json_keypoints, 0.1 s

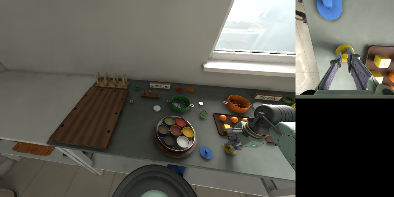R 500 -351 28, 0 0 -100, 100 1 0, 14. Base. Camera 237 12 552, 70 10 -70, 14 -99 0
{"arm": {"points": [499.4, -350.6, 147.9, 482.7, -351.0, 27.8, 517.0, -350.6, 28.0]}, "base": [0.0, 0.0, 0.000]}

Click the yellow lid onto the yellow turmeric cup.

{"arm": {"points": [499.1, -348.5, 156.9, 489.6, -348.9, 36.9, 509.6, -348.7, 37.0]}, "base": [0.0, -0.2, 0.000]}
